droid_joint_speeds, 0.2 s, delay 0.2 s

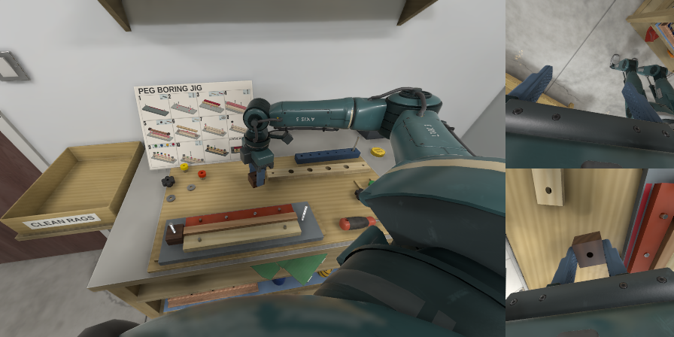R joints 83 64 -91 106 -95 83 -36, 439 -310 86, 1 0 -100, -98 19 -1, 39. L joints 48 114 -33 108 110 -100 4, 271 513 289, 0 0 -100, 0 -100 0, 110. Torso joints 432. Base. Head -36 42. Camera 97 -49 507, 60 -44 -67, -59 -81 0

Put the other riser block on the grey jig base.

[0.07, 0.67, 0.15, 0.77, 0.10, 0.20, 0.45, 0.73, 0.00, 0.00, 0.00, 0.00, 0.00, 0.00, 0.00, 0.00, 0.000, 0.000, 0.000, 0.00, 0.00, 0.00]
